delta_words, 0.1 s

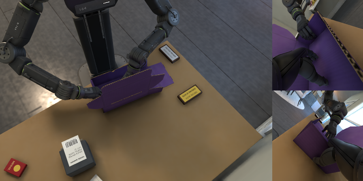R -188 1017 495, 23 97 -9, 89 -17 41, 10, tips 12 33 104, 18 55 104, 3 57 104, -11 55 101, -24 59 92. L -35 1024 558, 13 98 -16, 73 1 68, 69, tips 12 0 105, 17 -80 105, 3 -81 105, -11 -81 102, -23 -82 89. Base. Camera 1038, 1 88 47, 100 -1 0

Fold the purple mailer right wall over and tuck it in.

R right 1 down 2 near 3 tipaway 0 close 10t502514495i500500500m500499500r500500500l500499500 L right 1 down 2 near 3 close 1t503501499i502504501m500500500r500500500l500500500 B500500500
